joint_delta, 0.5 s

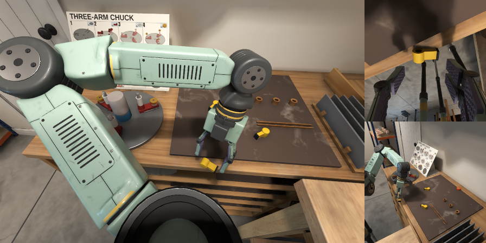R joints -47 112 72 137 48 95 -58, 430 -99 930, -24 17 -96, -57 -82 -1, 68. Torso joints 613. Camera 232 -4 1337, 63 -4 -78, -6 -100 0

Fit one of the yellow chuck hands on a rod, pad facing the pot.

R503491523512523486502500
